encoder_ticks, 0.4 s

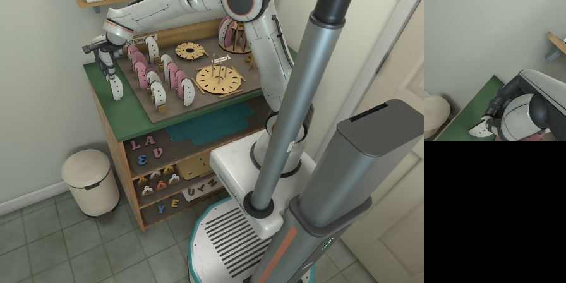R joints -36 24 97 -46 33 47, 645 367 997, 4 0 -100, 99 16 4, 1, tips 21 55 176, 33 77 178, 8 77 178, -14 60 80, -31 59 72. Torso joints 533. Base. Camera -336 526 1699, 55 -37 -75, -49 -87 7
1638,2320,3151,1523,2426,2582,1,21,55,176,33,77,178,8,77,178,-14,60,80,-31,59,72,533,0,0,2048

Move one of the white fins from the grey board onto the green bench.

1638,2320,3151,1522,2426,2583,7,21,52,176,33,79,178,9,80,178,-14,59,80,-30,59,72,533,0,0,2048
